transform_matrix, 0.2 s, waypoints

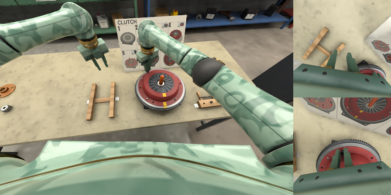R 567 6 99, 0 0 -100, 61 -79 0, 12. L 522 245 159, 1 0 -100, 62 -79 1, 30. Base. Camera 128 2 529, 49 1 -87, 2 -100 0
right matrix: 0.790 0.613 0.003 0.567 0.613 -0.790 0.000 0.006 0.003 0.002 -1.000 0.099; gripper: 0.012
left matrix: 0.786 0.619 0.007 0.522 0.619 -0.786 -0.001 0.245 0.004 0.005 -1.000 0.159; gripper: 0.030
base: 0.000 0.000 0.000

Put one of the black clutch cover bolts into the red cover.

right matrix: 0.790 0.612 0.004 0.564 0.612 -0.791 0.000 0.006 0.003 0.003 -1.000 0.094; gripper: 0.000
left matrix: 0.786 0.618 0.008 0.521 0.618 -0.786 0.000 0.245 0.006 0.005 -1.000 0.159
